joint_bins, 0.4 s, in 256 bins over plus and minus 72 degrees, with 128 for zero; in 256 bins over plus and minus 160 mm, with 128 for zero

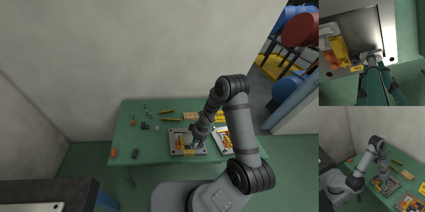R joints 58 -66 45 129 -5 7 -20, 426 -95 891, -1 -1 -100, 49 -87 0, 29. Torso joints 859. Base. Camera 21 165 1695, 70 -3 -72, -4 -100 0

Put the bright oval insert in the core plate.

131 124 135 125 126 123 133 32 128 128 128 128
